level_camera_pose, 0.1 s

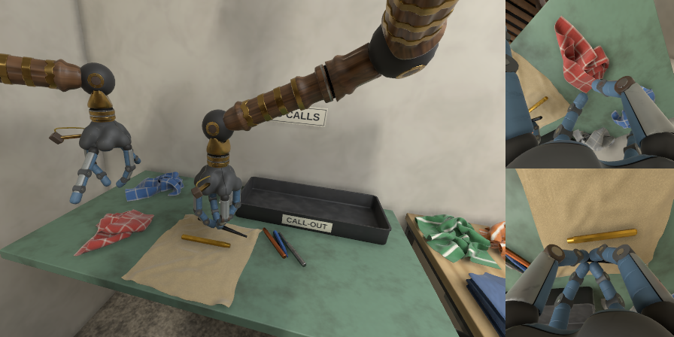R -79 418 630, 0 100 0, -42 0 91, 10, tips 0 -15 176, 15 -3 176, -3 14 176, -15 2 176. L -393 328 676, 0 100 0, -100 0 8, 18, tips 0 19 179, 146 0 158, 0 -19 179, -143 0 160. Base. Camera 485, 2 36 93, 100 -6 0
R480605408500600500458500591010t500500500i500500500m500500500r500500500 L402582419500600500400500508018t500500500i500500500m500500500r500500500 B500500500

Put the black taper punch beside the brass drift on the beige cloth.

R474606408499600500452500588000t500504498i492503495m503492496r509498494 Lt500499499r497500497
